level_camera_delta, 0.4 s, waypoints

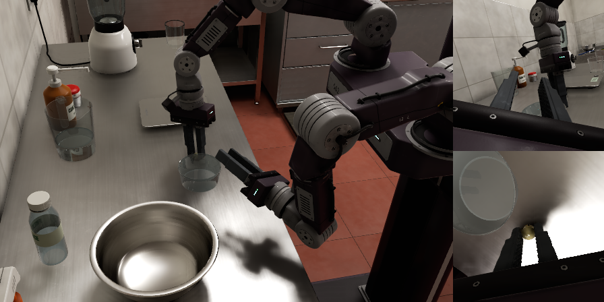R -64 762 1043, 8 99 -12, -89 12 43, 20. L 18 644 873, -70 -18 69, 57 44 69, 34. Camera 786, 1 59 81, 100 -2 0

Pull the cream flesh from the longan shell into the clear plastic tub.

R500497501500500500499 L500500500
